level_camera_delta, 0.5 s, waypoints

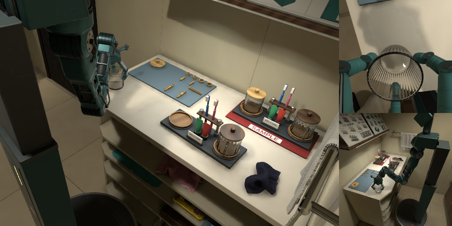R -205 742 1165, 12 99 11, 21 8 -97, 76, tips 0 -47 152, 40 23 152, -40 23 152. Base. Camera 821, 5 63 77, 100 -8 0

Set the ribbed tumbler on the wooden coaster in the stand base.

R663465381500536500485t500518496i479488494m521487494 B500500500
